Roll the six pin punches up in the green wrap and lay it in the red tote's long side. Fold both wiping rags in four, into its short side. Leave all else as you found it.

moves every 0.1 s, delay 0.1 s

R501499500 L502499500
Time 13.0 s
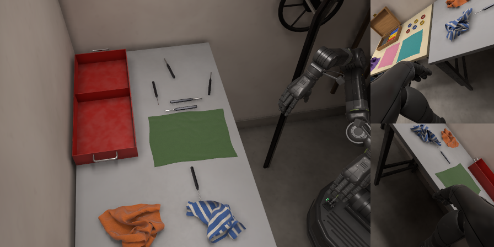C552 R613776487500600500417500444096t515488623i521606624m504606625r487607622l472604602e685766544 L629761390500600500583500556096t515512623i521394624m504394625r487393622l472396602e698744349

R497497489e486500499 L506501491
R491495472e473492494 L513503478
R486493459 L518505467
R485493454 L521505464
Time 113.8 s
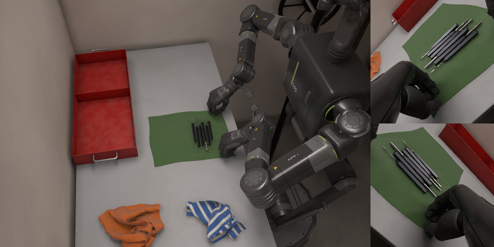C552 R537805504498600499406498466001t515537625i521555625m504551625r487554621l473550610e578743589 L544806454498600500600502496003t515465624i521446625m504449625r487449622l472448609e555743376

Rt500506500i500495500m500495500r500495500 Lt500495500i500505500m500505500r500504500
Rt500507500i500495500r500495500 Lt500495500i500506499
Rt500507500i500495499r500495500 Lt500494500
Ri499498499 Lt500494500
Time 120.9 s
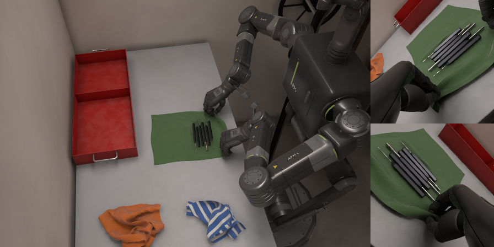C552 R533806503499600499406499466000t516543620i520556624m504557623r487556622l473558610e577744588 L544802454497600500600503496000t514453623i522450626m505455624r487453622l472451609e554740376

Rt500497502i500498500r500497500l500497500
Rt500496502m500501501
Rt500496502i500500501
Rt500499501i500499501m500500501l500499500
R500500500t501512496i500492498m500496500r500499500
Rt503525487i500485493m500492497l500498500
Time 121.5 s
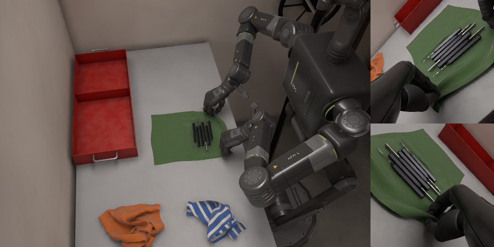C552 R532806503499600499406498466001t515540623i520554624m504557624r487553622l472555610e576744588 L544802454497600500600503496000t514453623i522450626m505455624r487453622l472451609e554740376

Rt505532481i499480490m500489495r500498500l500498500
Rt505532482r500498500l500498500
Ri497480491m501493497
Rm501492497r500498500l500498500
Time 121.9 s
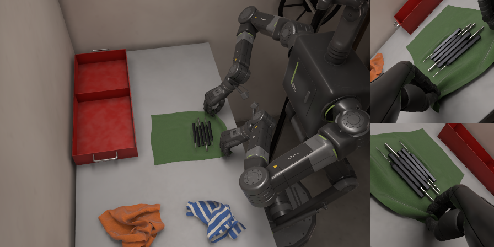C552 R532806503499600499406499466000t515543621i522554624m503552623r487551622l472553610e576744588 L544802454497600500600503496000t514453623i522450626m505455624r487453622l472451609e554740376

Rt505531482i498478490r500498500
Rm501491496l500498500
Rt506532482i499477490r500498499
Rm501491496
R500501499t505533481i498477489l501499500
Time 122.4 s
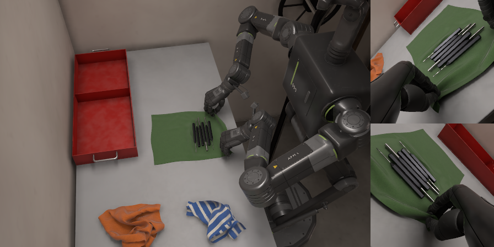C552 R532806503499600499406498466000t515542622i521553625m504552624r487549622l472551610e576744588 L544802454497600500600503496000t514453623i522450626m505455624r487453622l472451609e554740376

Rt506534480m501490495r500499500l501498500
Ri498476488
R499500500501500498500 L498497499500500498500
R498497499502500495500i498477489 L495493498500500495500
R496495498503500494500t505535480 L493490497500500493500
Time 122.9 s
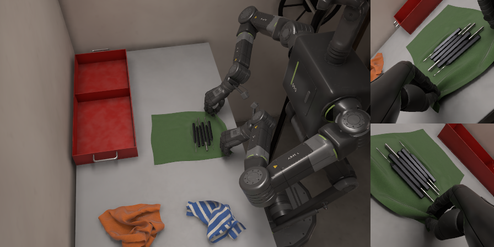C552 R532806504500600500406500466000t515542622i522553626m504551624r487547621l473549610e575744587 L543801454499600500600501496000t514453623i522450626m505455624r487453622l472451609e554739376

R495493498503500494500e487498495 L493489498500500493500
R495492498503500494500i498476488 L492489498500500492500
R494492498503500493500m501489495 L492490498500500492500
R494492498502500493500 L491490497500500492500
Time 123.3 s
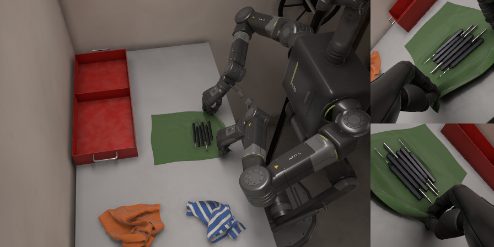C552 R531803503509600504406510467000t515543623i521553626m504551624r487547621l473548610e570744585 L541797454510599499599490496000t514453623i522450626m505455624r487453622l472451609e553735374

R494494498502500493500 L490492498500500493500
R495495498503500493500 L489493497500500493500e498489499
R494496498503500494500 L489494498500500493500e497488499
R494495497502500494500 L488494497500500493500e498491499
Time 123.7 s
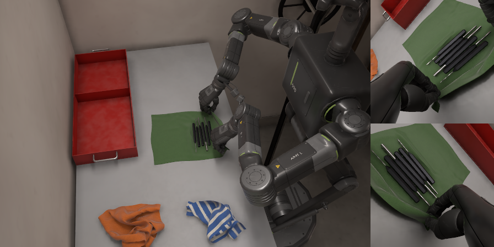C552 R528801503519598507408521467000t515542623i521553626m506552625r487547621l473548610e566744583 L537794453520598499598480496000t514453623i522450626m505455624r487453622l472451609e552731373

R494496498502500494500 L488495497500500494500e498493500
R493496498503500494500 L488494497500500494500e499495500
R493497498503500494500 L489495497500500493500e498495502
R494496497503500493500 L489495498500500493500
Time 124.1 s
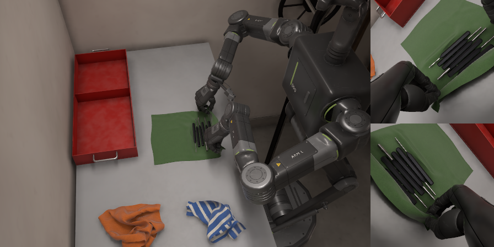C552 R526800503528596510410529468000t515543623i521553626m506552625r487547621l473548610e562745579 L532792452529596499596471496000t514453623i522450626m505455624r487453622l472451609e552729373

R494496497502500494500 L489495497500500494500
R495496498502500495500 L491495498500500495500
hold
hold
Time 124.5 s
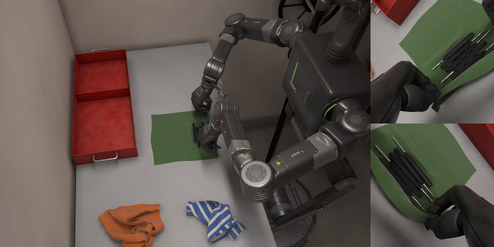C552 R523799502535593512413537469000t515543623i521553626m506552625r487547621l473548610e558746577 L528791452537593498593463496000t514453623i522450626m505455624r487453622l472451609e551727374

hold
hold
hold
hold
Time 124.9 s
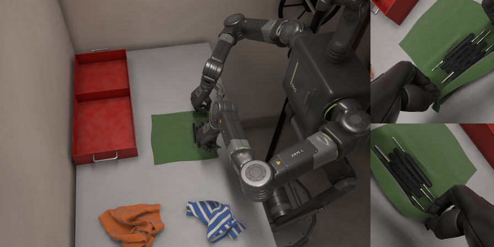C552 R523799502535593512413538469000t515543623i521553626m506552625r487547621l473548610e558746577 L528791452537593498593463496000t514453623i522450626m505455624r487453622l472451609e551727374

R501499500
R502499500
hold
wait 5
R498499499501500498500 L496501499500500498500
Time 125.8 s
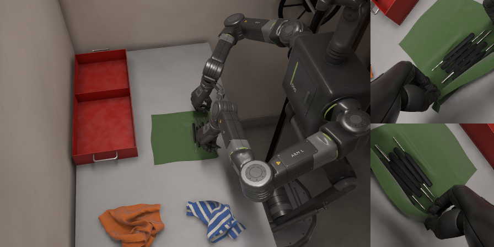C552 R524799502535593512413538469000t515543623i521553626m506552625r487547621l473548610e559746577 L528791452537593498593463496000t514453623i522450626m505455624r487453622l472451609e551727374

R496499498501500496500 L492502498500500496500
R494499498502500496500 L490503497500500495500
R494499498502500496500 L489503497501500496500
R495500498502500496500 L489504497501500496500
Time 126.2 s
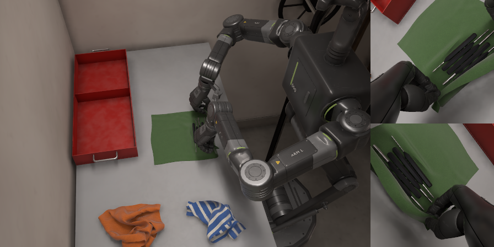C552 R522799502540591514414542470000t515543623i521553626m506552625r487547621l473548610e556746574 L525792451542591498590458496000t514453623i522450626m505455624r487453622l472451609e550728375

R495500498502500495500 L490503498500500496500
R495500498501500496500 L490503498500500495500
R495500499501500496500 L490503498500500495500
R495500499502500496500 L490504497500500495500
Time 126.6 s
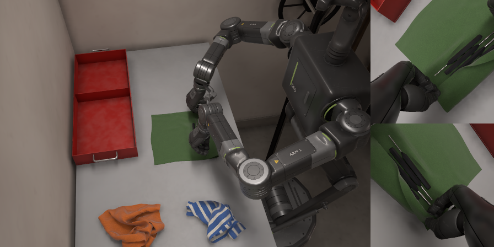C552 R520799502545588516417548471000t515543623i521553626m506552625r487547621l473548610e554747572 L520794451548588498587452496000t514453623i522449626m505455624r487453622l472451609e550729378

R495500498502500495500 L491505497500500495500t501504502i499500500m499495501r500496500l500496500
R495501498502500496500 L491506497500500496500
R495501498502500496500 L492507498500500497500r500497500
R495502498502499497500 L493507498500500497500t500498499i500505498
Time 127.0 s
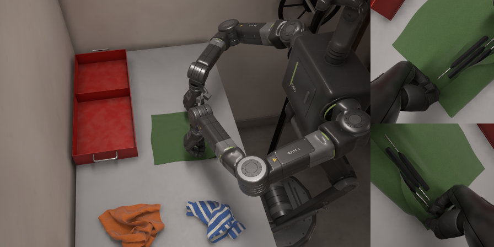C552 R517800501551584518421554472000t515543623i521554626m506552625r487547621l473548610e551748568 L516796450554584498584446496000t515456625i521447626m504452625r488449622l472448609e549731381

R495502499501500497500 L493508498500500496500t501494498i500506498m501500500
R495502498501500497500 L493508498500500496500m500501500
R495502498501500497500 L493508498500500497500t501495498
R495502498502500497500 L494508499500500497500t500499499i499503499m499500500
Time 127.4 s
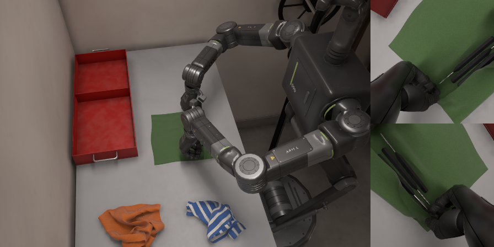C552 R515801501555581519423558473000t515543623i521554626m506552625r487547621l473548610e548748565 L513800449559581498581441496000t515456624i522448626m504450625r487449622l472447609e548733384

R496502498502500497500 L494508498500500497500t500500499i499502499m500499500
R497501499501500498500 L497505498t500499499
Lt500497499i500503499m501500500
Lt501496499
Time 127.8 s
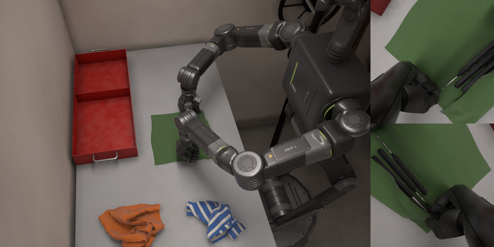C552 R513802501558579521426562474000t515543623i521554626m506552625r487547621l473548610e547749563 L511803449562579498579438496000t514457624i521448626m504450625r487449622l472447609e548734387

hold
hold
Lt500497499
hold
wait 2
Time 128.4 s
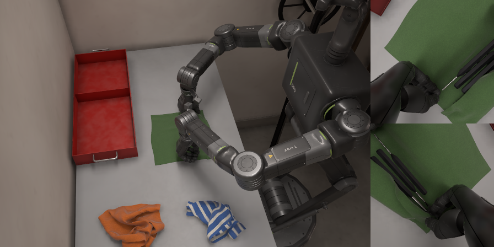C552 R513802501558579520426561474000t515543623i521554626m506552625r487547621l473548610e547749563 L511802449561579498579439496000t515457624i522448626m504450625r487449622l472447609e548734387

hold
hold
hold
hold
hold
hold
Li500502499
hold
hold
Li499503499
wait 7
R501498501498500507500t504531483i498478490m499491495r500502501l499502500 L501496499500500505500t500503500i500497501m499496501r499495501l499496501e500494495
R501497502495500514500t502513494i499492496m499501498r500509501l499506500 L501494499500500511500t499524503i502476503m499477504r499478505l496482503
R501496503493500518500t500491500i500511500m498512500r499516501l499518500 L502492498500500515500t499547501i504455500m499458503r498455503l498461498
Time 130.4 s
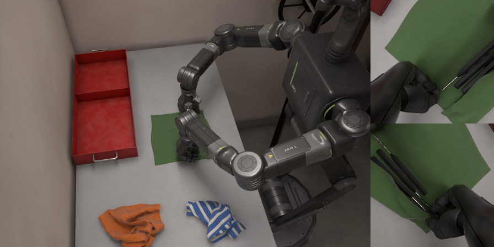C552 R513802501553582519422557473000t515543623i521554626m506552625r487548622l472549610e550748567 L511802449558581498581442496000t515458624i522446627m504448626r487446622l471445610e548732384

R501497502493500518500t500483502i500513499m498515500r500518500l500520500 L503494499500500514500t500551498i500453497m500451499r499454499l500459494
R500498502493500518500t500480502i500514499m498515501 L502493499501499513500i498468495r502468496
R500500501493500517500t499487502i500508500m499507501r501507499 L501495499500499512500i496480495m501480496r502484496l502487495
R499501501493500517500t500496500i500503500 L501496498500499512500i498493498m501488497l502493496
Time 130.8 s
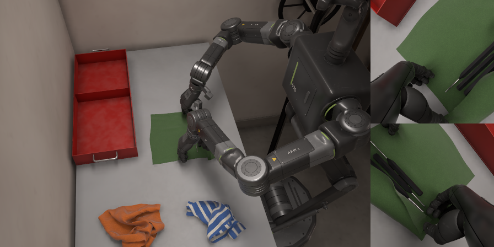C552 R512802502531595511411532468026t515527624i521567625m504568625r487567622l472569610e558747575 L511800449541591499591459496096t514510624i522396625m504398627r487397623l470401606e550731378

R499501500494500518500 L502495499500499511500i499499500m500496499
R499501500494500518500t500501500i500499500 L502495499501499511500t501500500i500502501m500501500
R499501500494500517500 L502494499500499511500l500497498
R497501500494500515500 L503495499500499512500
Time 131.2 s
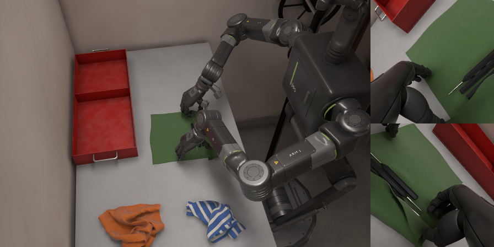C552 R510803502506600503406507467028t515525624i521568625m504568626r488569621l472570610e566747581 L510798449526597500597474497096t515513623i521394624m504393625r487393622l472398604e551731375

R494501499494500513500 L502495499500499511500e502498495
R492500498496500510500 L502496499500499510500
R490500498497500507500 L501495499500498509500
R488500497499500504500 L502497499500498507500
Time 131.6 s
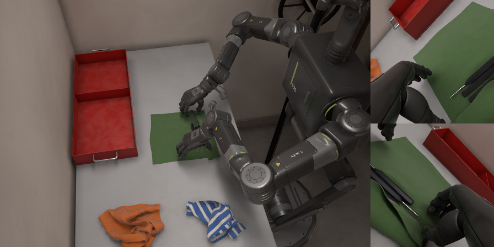C552 R507803502489599496406489466028t515525624i521568625m504568626r488569621l472570610e569748582 L510797449511599500599489499096t515512623i521395624m504394625r487393622l473399604e552730373

R487499497 L502497499500498506500
R487498496500500501500e491500495 L502497500500498505500
R485498497 L502496500500498505500
R479494496501500498500 L503497501500498504500
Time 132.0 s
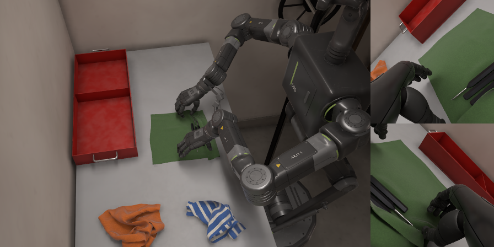C552 R501803501487599495407486467028t515525624i521568625m504568626r488569621l472570610e566749580 L510796449503600500600497502096t515512623i521395624m504394625r487393622l473399604e552731373

R473489495502500495500 L503497501500498502500
R469485495502500494500 L503498502500498500500
R468485494502500494500 L503497502500497500500
R467484494502500494500 L504497503500497500500
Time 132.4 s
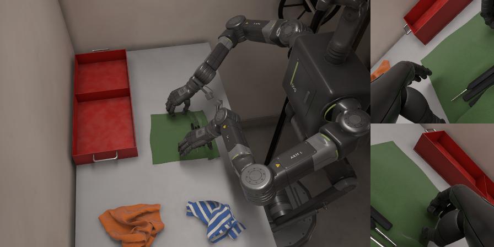C552 R490800500494600497406493466028t515525624i521568625m504568626r488569621l472570610e558748575 L511795450500600500600500505096t515512623i521395624m504394625r487393622l473399604e552732374

R469484495502500494500 L504497503500498500500
R481489497
R493494498501500499500 L502498500
hold
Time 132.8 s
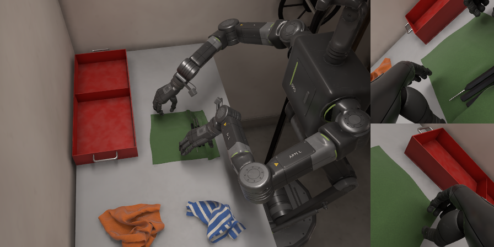C552 R480795498501600499406500466028t515525624i521568625m504568626r488569621l472570610e551747569 L512794451500600500600500508096t515512623i521395624m504394625r487393622l473399604e552732375

L502498500
hold
L502500507500499500500t500497501i500502501m500503500r500503500l499499500
L505502520e492503520
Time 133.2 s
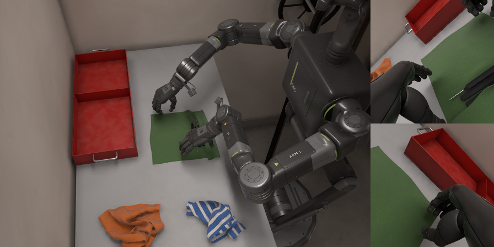C552 R480795498500600500406500466028t515525624i521568625m504568626r488569621l472570610e551747569 L512794451500600500600500508096t515512623i521395624m504394625r487393622l473399604e551732376

L508503531500498500500e489505531
R501499500 L508503535e490507534
L508503535500498501500e492508535
L508503535500498501500e493508536
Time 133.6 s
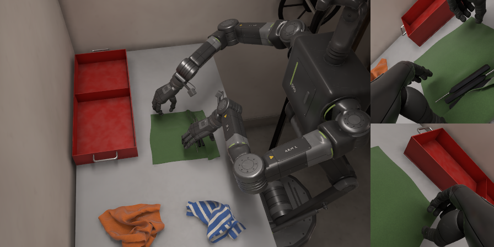C552 R480795498500600500406500466028t515525624i521568625m504568626r488569621l472570610e551747569 L514796463500600500600500510096t515510624i521398625m504397625r487396622l472398604e548735389

L508504531e495508533
L507508523500499500500e498508526
L505510516
L504511510
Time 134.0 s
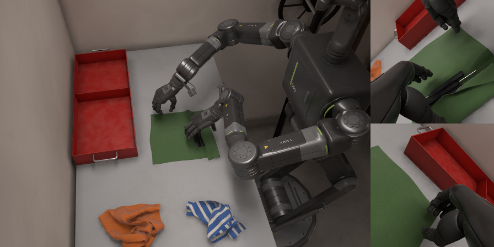C552 R480795498500600500406500466028t515525624i521568625m504568626r488569621l472570610e551747569 L517799475500600500599500512096t515509624i521398625m504397625r487396622l472398604e547738400

L503511505
L502509502e504511504
L502508501e505513502
L502507500500500501500e505514501
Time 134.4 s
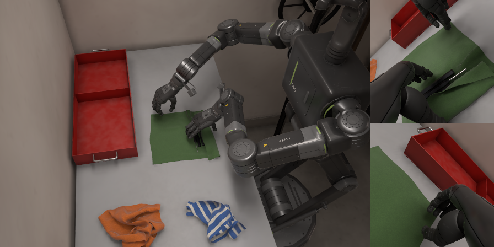C552 R480795498500600500406500466028t515525624i521568625m504568626r488569621l472570610e551747569 L518803477500600500599500512096t515509624i521398625m504397625r487396622l472398604e548742402

L501505499e504511501
hold
L501500499
hold
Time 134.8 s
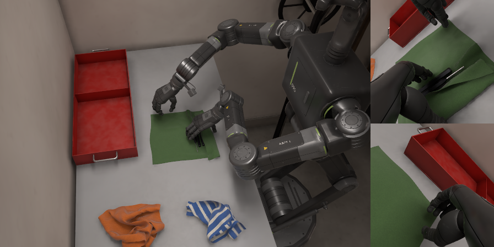C552 R480795498500600500406500466028t515525624i521568625m504568626r488569621l472570610e551747569 L518805477499600500599501512096t515509624i521398625m504397625r487396622l472398604e549745402

hold
hold
Lt500496500i500501500m500503500r500502500
Lt500490500i500506500m500509500r500507500l501504502
Lt500487500i500509500m500512500r500511500l501507504
